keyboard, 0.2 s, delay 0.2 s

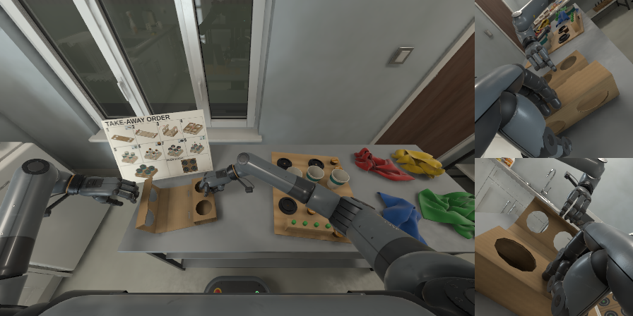R -130 601 333, -48 87 -11, -85 -49 -19, 0, tips 23 44 81, 24 50 125, 6 44 75, -13 40 67. L -406 538 267, 25 97 5, -94 25 -21, 40, tips 17 -16 123, 26 -73 125, 6 -73 124, -15 -72 121. Base. Head 0 49. Camera 654, 0 75 66, 100 0 0

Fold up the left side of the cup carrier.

R> index 0 -1 0 L> f10 x10 thumb 0 -5 0 index 0 3 -1 middle 0 2 0
